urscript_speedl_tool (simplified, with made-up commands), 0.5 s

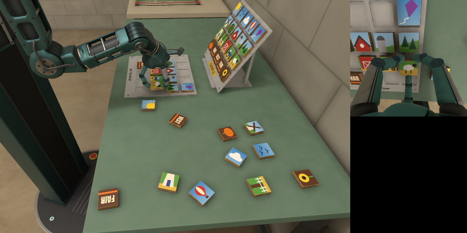R -47 513 728, 15 99 6, -42 12 -90, 44, tips 0 -20 153, 17 10 154, -44 26 153. Base. Camera 1378, 1 69 72, 100 -1 0

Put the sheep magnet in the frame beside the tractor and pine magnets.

speedl(in_tool([-0.003, 0.000, 0.019, -0.05, 0.02, -0.02]), a=5)
rq_move(205)
set_thumb([0.000, 0.000, 0.000])
set_index([0.000, 0.000, 0.000])
set_middle([0.000, 0.000, 0.000])
set_base([0.000, 0.000, 0.000])
